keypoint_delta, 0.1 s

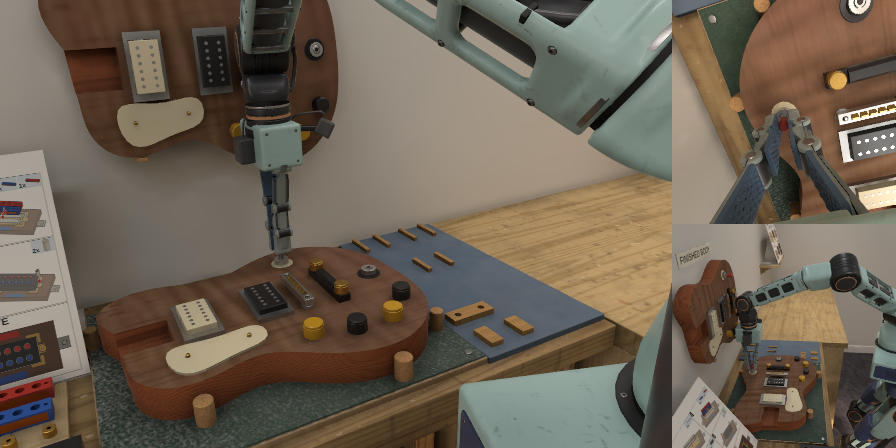R -103 315 767, 0 100 1, 44 1 -90, 11. Base. Camera 412, -2 36 93, 100 5 0

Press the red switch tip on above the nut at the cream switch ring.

R499513501502500495498500503 B500500500
